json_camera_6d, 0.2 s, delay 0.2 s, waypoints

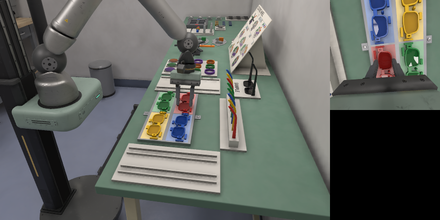R 75 -30 997, -3 95 32, -98 -9 19, 39. Camera 522, -3 -86 -51
{"arm": {"position": [0.075, -0.030, 0.997], "rotation": [-0.207, 0.309, -0.928, -0.978, -0.092, 0.187], "gripper": 0.039}}

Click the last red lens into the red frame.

{"arm": {"position": [0.075, -0.032, 0.995], "rotation": [-0.207, 0.334, -0.920, -0.978, -0.095, 0.185], "gripper": 0.039}}
